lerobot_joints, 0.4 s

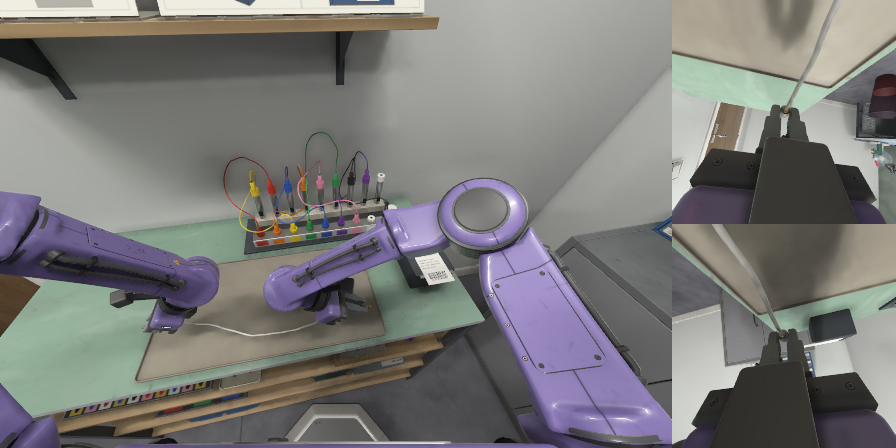R joints 112 -6 60 101 -28 -129 46, 367 -57 86, 12 -72 -68, 99 12 4, 13. L joints 152 22 2 137 -62 -80 10, 323 413 97, -12 71 -69, -98 -19 -3, 13. Torso joints 731. Base. Head 0 46. Camera 130 0 619, 70 0 -72, 0 -100 0
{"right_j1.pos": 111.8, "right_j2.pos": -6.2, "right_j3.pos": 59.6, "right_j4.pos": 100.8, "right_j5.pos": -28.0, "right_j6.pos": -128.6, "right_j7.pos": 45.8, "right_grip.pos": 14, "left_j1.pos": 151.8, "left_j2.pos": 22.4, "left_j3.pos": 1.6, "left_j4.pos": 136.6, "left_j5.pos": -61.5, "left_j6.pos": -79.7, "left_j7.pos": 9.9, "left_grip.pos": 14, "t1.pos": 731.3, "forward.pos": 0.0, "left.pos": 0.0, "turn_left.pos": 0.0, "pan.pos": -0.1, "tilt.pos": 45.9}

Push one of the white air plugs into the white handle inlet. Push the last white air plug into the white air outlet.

{"right_j1.pos": 121.8, "right_j2.pos": 2.7, "right_j3.pos": 67.4, "right_j4.pos": 103.7, "right_j5.pos": -25.1, "right_j6.pos": -124.5, "right_j7.pos": 50.5, "right_grip.pos": 1, "left_j1.pos": 157.6, "left_j2.pos": 24.9, "left_j3.pos": 11.1, "left_j4.pos": 124.0, "left_j5.pos": -43.2, "left_j6.pos": -82.2, "left_j7.pos": 2.1, "left_grip.pos": 1, "t1.pos": 731.7, "forward.pos": -0.1, "left.pos": 0.0, "turn_left.pos": 0.0, "pan.pos": -0.1, "tilt.pos": 45.9}
